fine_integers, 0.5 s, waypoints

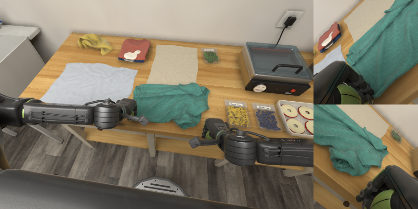R 343 -151 877, 1 -1 -100, 100 8 1, 0, tips 14 49 119, 24 48 125, 3 47 125, -13 51 121, -28 53 109. L 389 156 870, 0 0 -100, -100 7 0, 0, tips 16 -40 125, 22 -53 126, 5 -50 126, -13 -47 122, -28 -49 110. Base. Head 8 56. Camera 105 10 1427, 55 8 -83, 14 -99 0
34323,-15133,87680,21230,23011,3,0,1411,4923,11851,2370,4805,12497,347,4745,12463,-1296,5096,12121,-2805,5266,10950,38867,15558,87038,21442,-22960,40,0,1565,-3976,12509,2179,-5287,12630,482,-4983,12595,-1284,-4704,12173,-2801,-4930,10950,0,0,0,1405,9765

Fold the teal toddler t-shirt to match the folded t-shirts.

33773,-15246,87625,21176,23034,-51,0,1018,4428,11851,2570,5205,12597,334,4997,12580,-1296,5103,12120,-2799,5274,10950,38085,15341,87034,21388,-22890,79,0,2117,-8461,9707,1819,-2591,11229,501,-3591,11818,-1283,-4697,12173,-2794,-4926,10951,0,-3,0,1386,9765
